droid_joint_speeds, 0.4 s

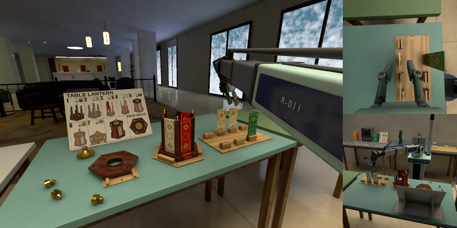R joints 29 97 168 168 -23 -84 61, 742 -484 190, 0 -45 -89, -100 -1 0, 36. Torso joints 663. Camera 102 209 365, 87 -42 -26, -43 -90 -2

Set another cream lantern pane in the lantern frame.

[0.01, -0.09, 0.000, 0.000, 0.00, 0.08, 0.02, 0.63, 0.000]
